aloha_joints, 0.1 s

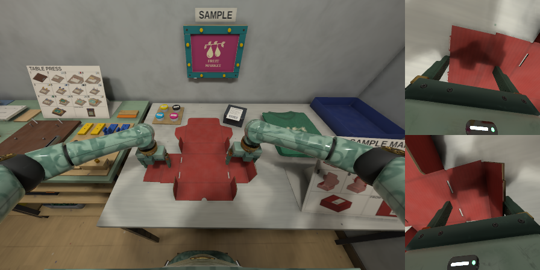R joints 70 38 -85 92 98 -89 81, 481 -170 832, 0 11 -99, -1 -99 -11, 100. L joints 67 40 -84 92 95 -91 80, 479 211 813, 1 -2 -100, 0 -100 2, 100. Torso joints 339. Base. Head 0 47. Camera 145 0 1375, 69 0 -73, 0 -100 0
[1.174, 0.703, -1.463, 1.599, 1.650, -1.593, 1.391, 0.91, 1.226, 0.658, -1.485, 1.608, 1.718, -1.546, 1.420, 0.91, 0.339, 0.000, 0.000, 0.000, -0.002, 0.816]

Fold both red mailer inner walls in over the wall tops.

[1.169, 0.688, -1.473, 1.584, 1.637, -1.596, 1.397, 0.91, 1.222, 0.599, -1.517, 1.565, 1.680, -1.566, 1.463, 0.91, 0.338, 0.000, 0.000, 0.000, -0.003, 0.815]
